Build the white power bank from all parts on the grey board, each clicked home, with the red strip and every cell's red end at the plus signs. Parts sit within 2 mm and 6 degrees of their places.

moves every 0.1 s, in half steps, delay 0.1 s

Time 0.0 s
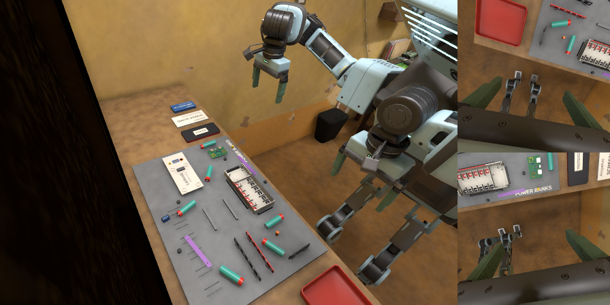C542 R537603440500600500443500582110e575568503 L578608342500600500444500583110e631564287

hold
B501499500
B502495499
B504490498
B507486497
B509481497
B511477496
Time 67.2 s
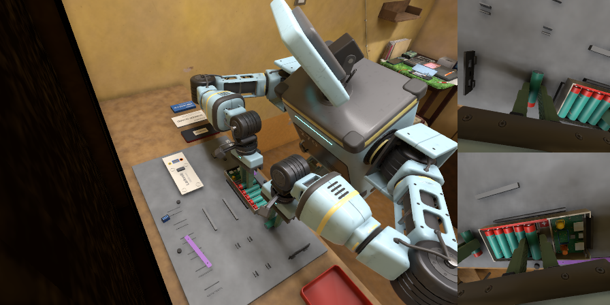C542 R522657386512597480450523584022e481615464 L541660353501600501443500582017e591605293

R493482511512500506500
R490488513524500511500
R492500512529500513500
R496512508523500512500
R498520504512500508500
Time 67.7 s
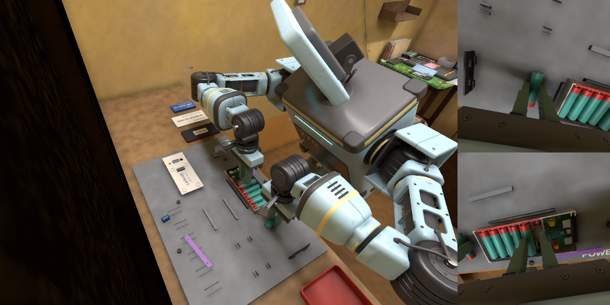C542 R520654389505600495449507586022e482610458 L541660353501600501443500582017e591605293

R500528503505500503500
R498524501
hold
hold
R498494501 L499476498
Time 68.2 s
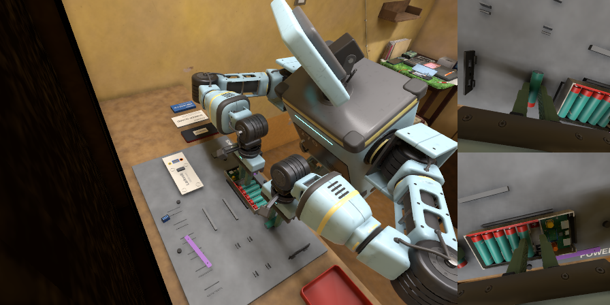C542 R520656389501600500449501586022e483609456 L541660353501600501443500582017e591605293

R495470507503494500497 L498452501500496500500
R482448525500474500500 L493450511497476500500
R468446546500450500500 L489462522496454501500
R457464561500436500500 L483478527494440499500e470472520
R454484563500432500500 L481494528494434499500e465476523
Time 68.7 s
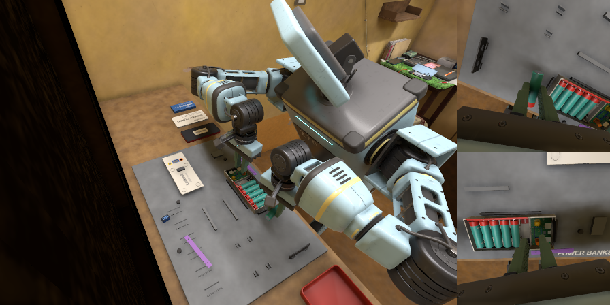C542 R515646396501600500428501570019e482606461 L540650356501600499425501566017e588600295

R452494565502428499500 L483500529494432502500e465478526
R452498565500428500500 L483500529494432505500
R452502565500428500500e502496578 L484500528495432504500
R452500565501428502500e507480582 L484498528495430504500
R452500565500428500500 L484500528494430505500
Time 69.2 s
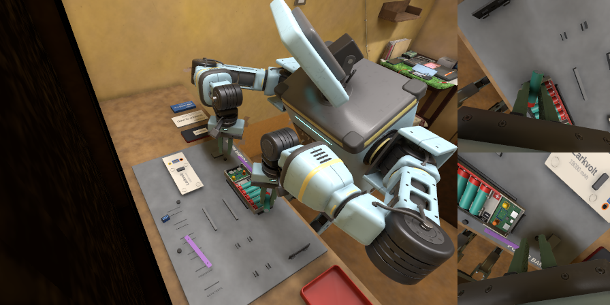C542 R502645414502600501401501510019e480607483 L535650363501600494400502508017e579595302

R455500565500428500500 L483502529492432506500
R457502561500434500500 L483502529495432507500
R462500551500442500500 L483498529495432507500
R473504537501458502500 L484498528493432508500
R482508522501474502500 L484500528492432509500e473476540
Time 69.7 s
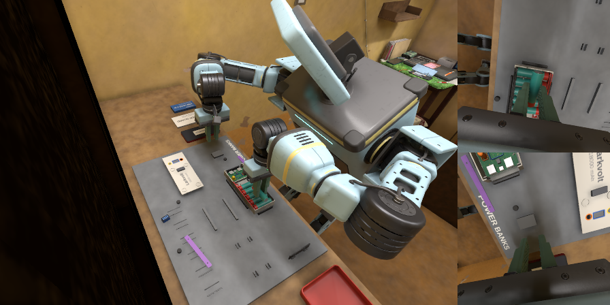C542 R491645429502600500412502453019e483609502 L530650371502599488416495446017e570590311

R492506509500488500500e503500510 L484500528495432509500e478476536
L483498529495432509500e476482537
R500498500500500500500 L483498529493432511500e476482540
L484500528493434511500e477482542
L484500528494432512500
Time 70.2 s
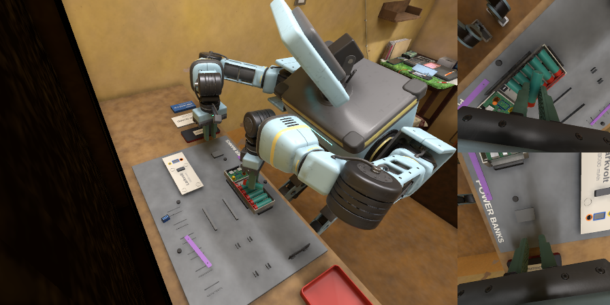C542 R489646431501600501416501445019e484609505 L526650379502598482465484407017e563585321

L484498528493432513500
L484500528493434513500
L483500529494434515500
L485500525494438515500
L486500521494446512500
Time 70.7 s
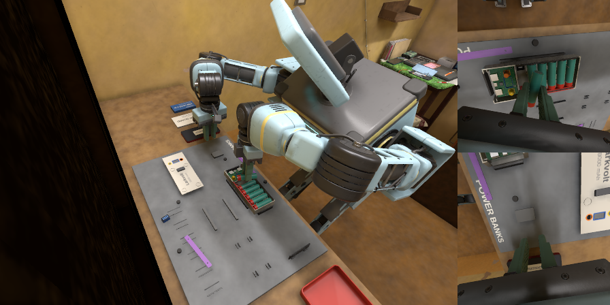C542 R489646431501600501416501446019e484609505 L521650387502597478529478407017e558581332

L490508516496462508500e491490528
L495514509497478505500
L498510504
L500504500501498502500
hold
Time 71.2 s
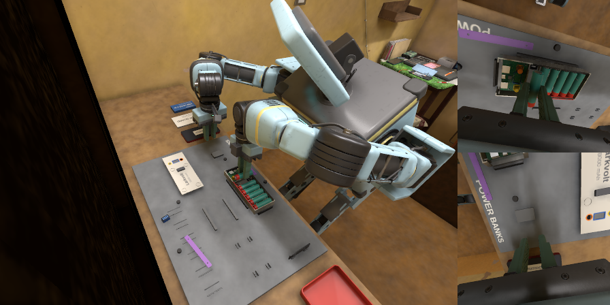C542 R489646431501600501416501446019e484609505 L519652390502597475552477418017e556579339

hold
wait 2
L500506500
L500512500497500500500
L500516500
L500516500
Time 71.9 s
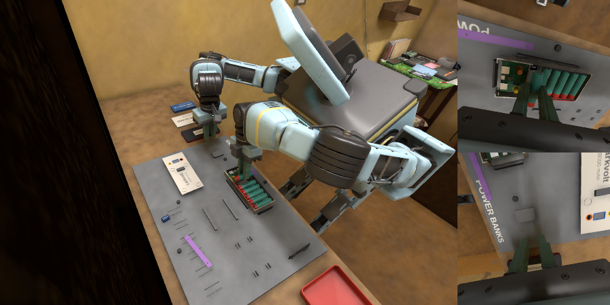C542 R489646431501600501416501446019e484609505 L520653389502597475552478418017e555580339

L503514500
L504512502502500499500
L504508502507500492500
L501506502509500485500
L500504500509500485500
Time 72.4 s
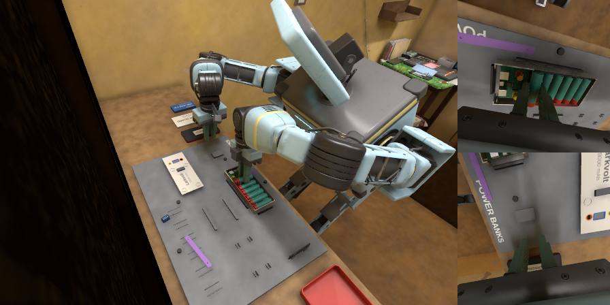C542 R489646431501600501416501446019e484609505 L520657390504597476552477418017e554582338

L500502500505500491500
L499500498502500496500
hold
L500500500
hold
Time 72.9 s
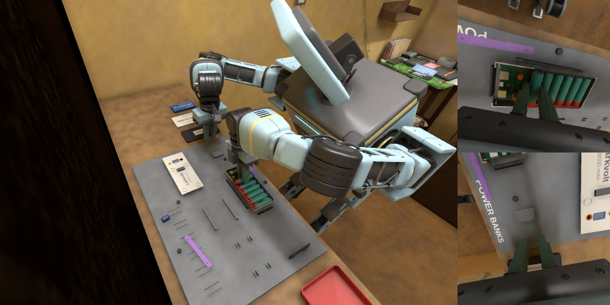C542 R489646431501600501416501446019e484609505 L520657390512597480550477416017e554585337

L500500500500500500510
L500500500500500500505
L500498500
L500492503
L497484505503500500500
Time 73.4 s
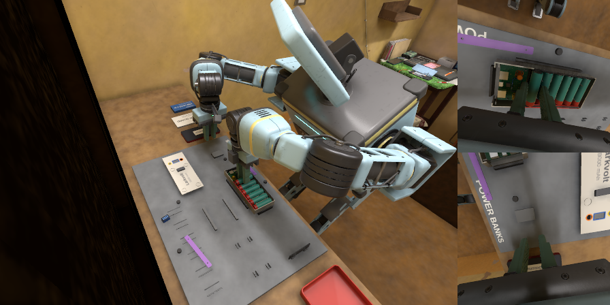C542 R489646431501600501416501446019e484609505 L520657390512597480550477416022e554585337

L493484511512500508500
L490490516521500516500
L493502513524500517500
L495512509523500512500
L498520504513500507500
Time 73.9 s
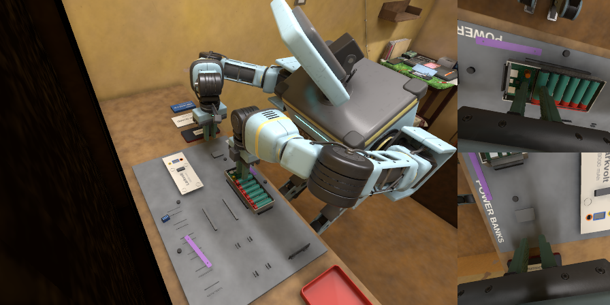C542 R489646431501600501416501446019e484609505 L518655393502600495551495414022e556585332

L500528500
L500526500502500499500
hold
R499502498
hold
R503500497 L499514498
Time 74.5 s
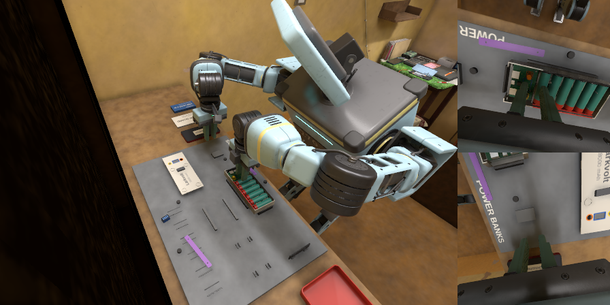C542 R489646431501600501416501446019e484609505 L518657393500600499551499414022e557587329

R524500488 L499492496500502500500
R551500474 L493468485500508500497
R581500460 L474464449501532502500
R603500452 L455480410501554502500
R606502450e485486415 L448496388500566500500
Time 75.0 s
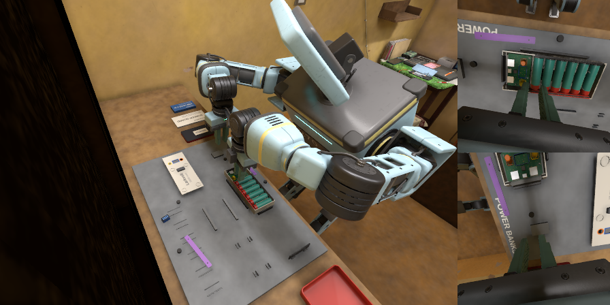C542 R503646425501600501416501446019e482609498 L514651386500600500536500407019e559586326

R594508454e489486419 L445500385499570498500
R564522471 L444500386499572498500
R531534488 L445502388500572500500
R510526497499500498500 L446502389500570500500
L443500389498570501500
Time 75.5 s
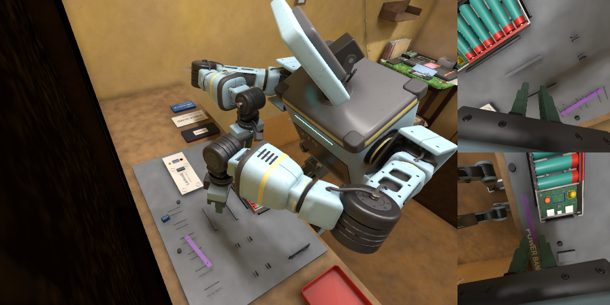C542 R520652417501600501416501446019e480608480 L499651355501600500472500404019e565594315

L448502395498568501500
L454502406500560500500
L466506430500544500500
L478508456498530501500
L489506483
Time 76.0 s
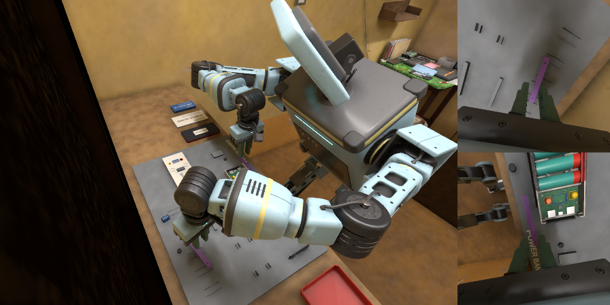C542 R520652417501600501416501446019e480609480 L488652330500600500428501430019e563600315

L496502495498504501500
hold
L500500500500500500500
hold
R500502500
R502514499
R502526499501500502500
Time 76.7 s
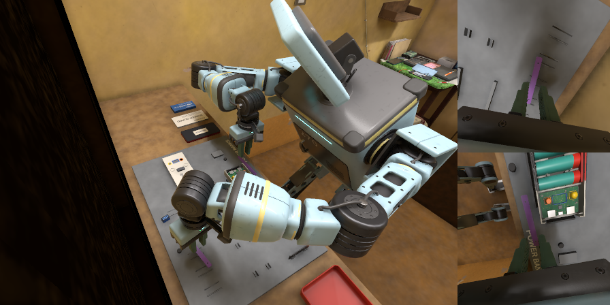C542 R520652417501600501416501446019e480609481 L487652329500600500425500433019e563600316

R502534499
R500536500
R501528502
R500518500
R500508500
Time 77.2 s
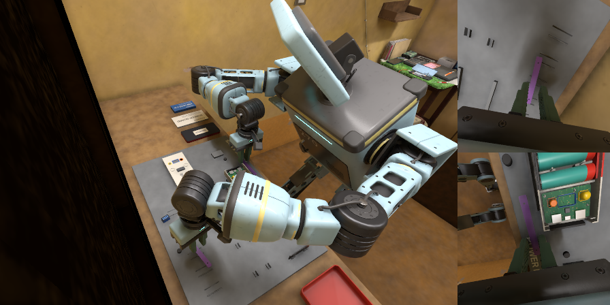C542 R521660417500600501416501446019e480614480 L487652329500600500425500433019e563600316

R500504500
R500502500500500500481
hold
hold
hold
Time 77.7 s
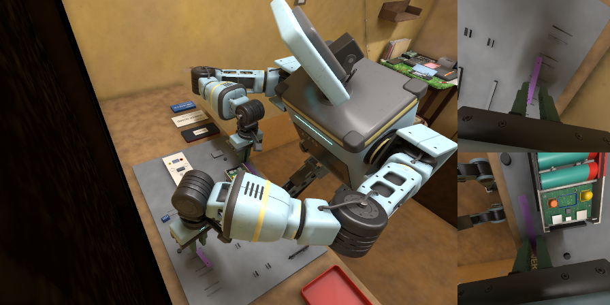C542 R521661417500600501416501446010e480615480 L487652329500600500425500433019e563600316

R500498500
R500480500
R501460494
R508454468
R514462437500502500500e503468431
R519480412500504500500e508476408
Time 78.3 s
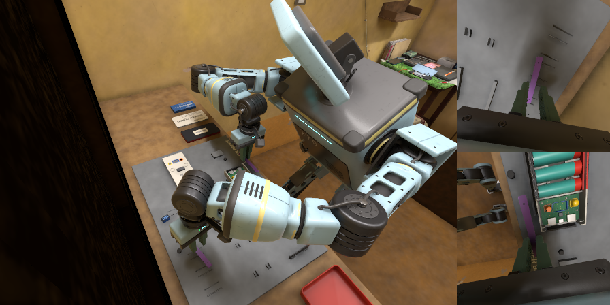C542 R522653412501600501416501446010e480611477 L487652329500600500425500433019e563600316

R520494401e515488401 Le503496503
R521500406500502500500
R517502419498504501500
R512508444
R506512469
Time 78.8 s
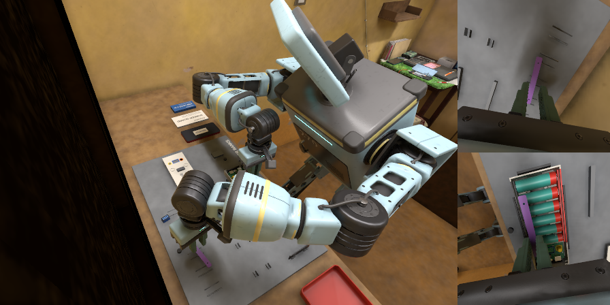C542 R527652388500600502414501449010e484607452 L487652329500600500425500433019e563600316

R503508487
hold
R500500500
hold
L500502500
L498512504
R500502500 L497526505501500502500
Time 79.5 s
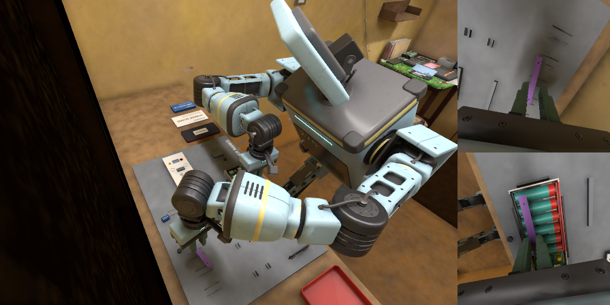C542 R527653386500600501414501449010e485608448 L487652329500600500425500433019e563600316

R498506501 L498532504
R497510500 L500530500
R497510500 L500524500
R500508500 L500516500
L500510500
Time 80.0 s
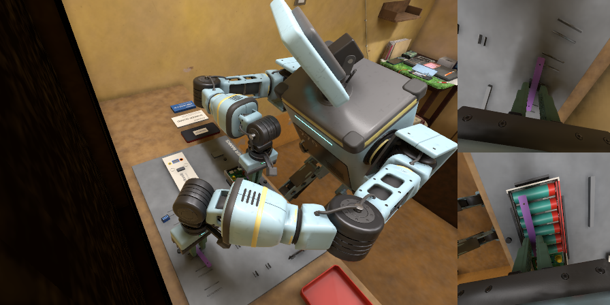C542 R527655386500600501414501449010e485609449 L486660329499600500425500433019e563603315

R500504500
R500502500500500500510 L500502500500500500481
R500502500500500500504
hold
hold
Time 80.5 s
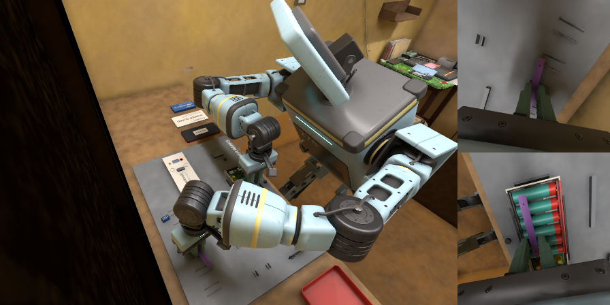C542 R527656386500600501414501449019e485609449 L486661329499600500425500433010e563604315

hold
R500496500
R499492496
R501494476
R504498461
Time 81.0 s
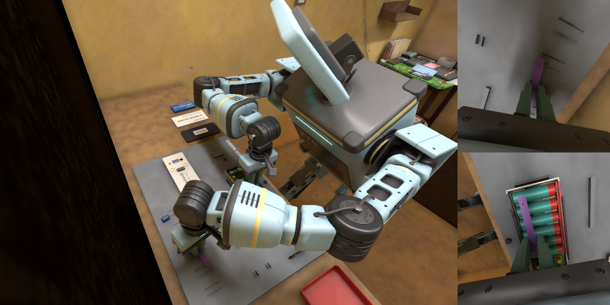C542 R527655385500600501414501449014e485609448 L486661329499600500425500433010e563604315

R503504469
R501506489
R500512500
R501518502
R501518502
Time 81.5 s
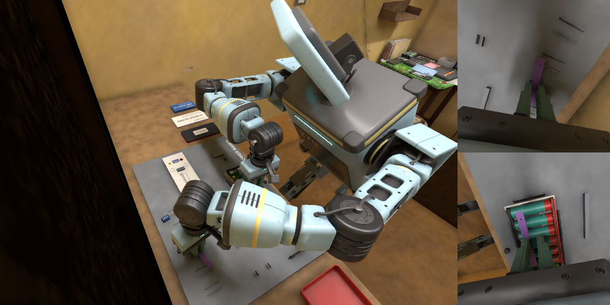C542 R528656380500600501414501449014e487609443 L486661329499600500425500433010e563604315

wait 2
R498490501500502500500
R490464503500508500507e499474506
R452446508500528500500e491462528
R413446514500550500500 L500500500
R389468518500566500500 L498480501
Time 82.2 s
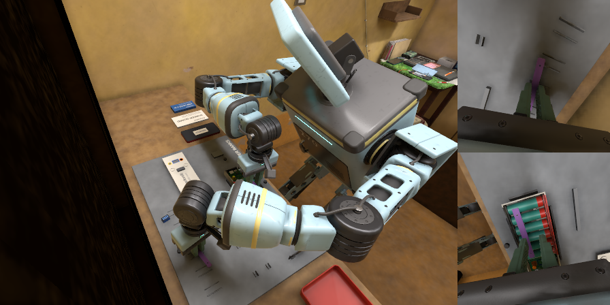C542 R523649381500600501410501457021e487605446 L486661329499600500425500433010e563604315

R381490522500572500500 L502458506
R378500521500574500500 L522454531500504500500
R378500521501574502500 L547468557500508500500
R378500521500574503500e494492533 L560482577500510500500
R378500521500574503500 L566494585502510499500
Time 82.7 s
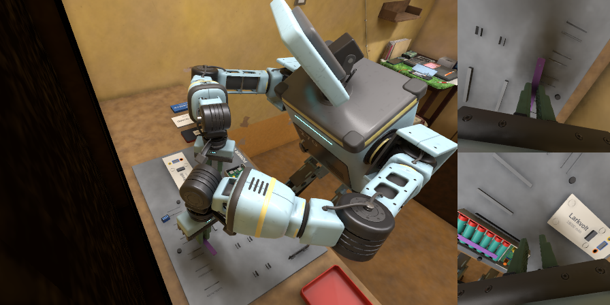C542 R492645386501600501403501523021e482604460 L491653336499600500424499436010e566599313

R386500521500570503500 L567498590502510499500
R399504518501562502500 L570502590502510499500
R425506512501544502500 L569500588502510499500e503482503
R454508507501528502500e500500497 L568500587502510499500e498482507
R478506502 L562500583500510500500
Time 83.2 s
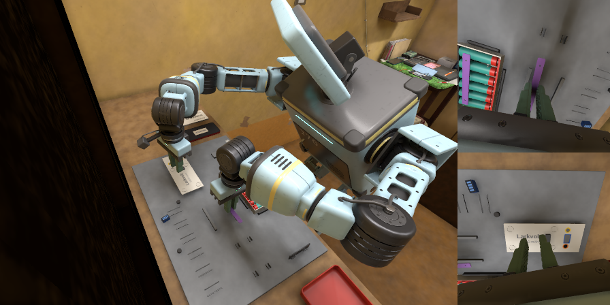C542 R463646391501600501432500574021e482604463 L510652360499600500418500443010e569595310

R494498499498502501500 L554498572500508500500
L539508551502506499500
L522512531502504499500
L510510512
hold
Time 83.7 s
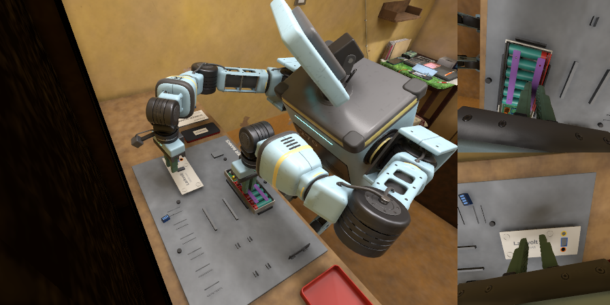C542 R461646391501600501437500577021e482603463 L522653376500600500414500449010e567594313

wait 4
R502500499
hold
hold
hold
L502506499
L503512497
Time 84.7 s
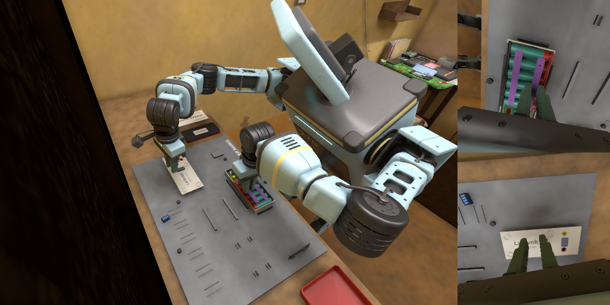C542 R461646391501600501436500577021e482603463 L523654377500600501414500449010e567594313

L503512497
L502508499
hold
L500502500499500498510
L500502500499500498504
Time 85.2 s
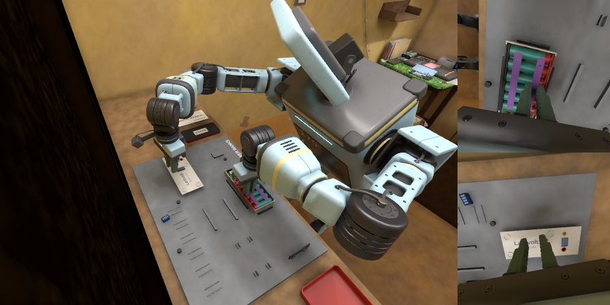C542 R461646391501600501436500577021e482603463 L523656376500600500414500449010e567595312

L500502500500500500500
L500498500
L501494502
L507494505
L515498509
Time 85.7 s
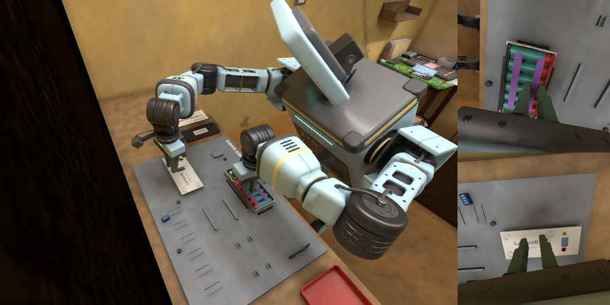C542 R461646391501600501436500577021e482603463 L523655376500600500414500449014e567595313

L512502506
L504506502
L500512500
L500516500
L500518500
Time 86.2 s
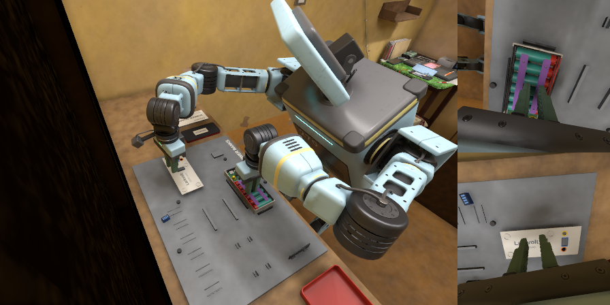C542 R461646391501600501436500577021e482603463 L525656377500600500414500449014e567595312

hold
hold
R498502478498500501500 L502490496502504499500
R499502452498500504500 L510468487502514499500
R502500426498500504500 L526466459500540500500e541486464
R503498408497500505500 L543482432500564500500e563500444
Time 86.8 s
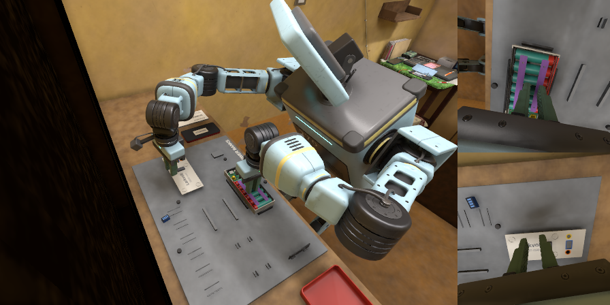C542 R461646386500600500436500577021e483603458 L526653376500600500412500453014e569594311

R502498398495500507500 L551494417500574500500e576514435
R501500396495500507500 L553500416499578498500e580518440
R498504409497500505500 L549500421499576498500
R499510423497500505500 L549500424499574498500
R500518449 L548498423500574500500
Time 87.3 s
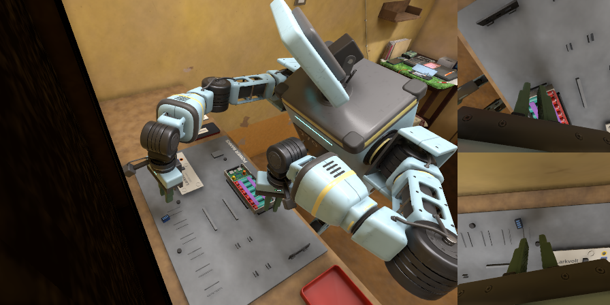C542 R461647360496600497437500577021e495603431 L539651356500600500402500518014e589597296

R500528477 L551500420500576500500
R498522494 L549500421499576498500e594516470
R499510498 L545500428499570498500e586510479
L534504447500552500500
L524510465500536500500
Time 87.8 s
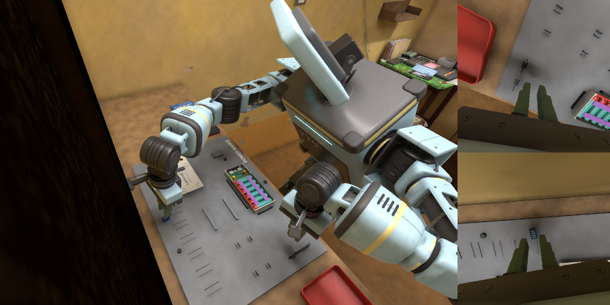C542 R461651353494600496437500577021e502605422 L552651335500600501435499576014e613602287

L512508483499518498500
L502502493499506498500
hold
hold
R499516498497496500500
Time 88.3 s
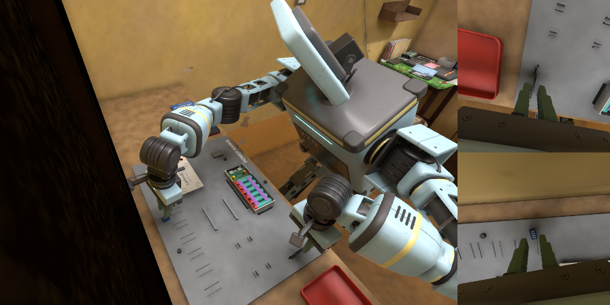C542 R461652353494600496437500577021e502605422 L555652330501600501449500586014e619604286

R499530498496494498500
R497536500
R497532497
R499520498
R500508500500500500479
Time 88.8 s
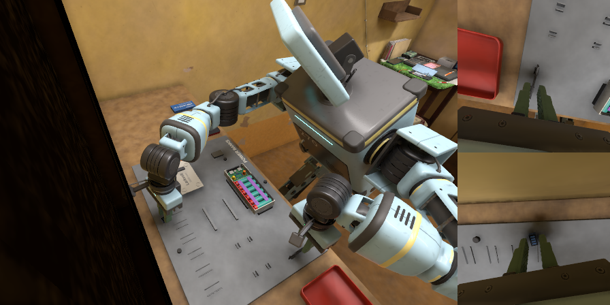C542 R460658353495600494435502576021e501609423 L555652330501600501449500586014e619604286

hold
hold
hold
R500494500
R500472500
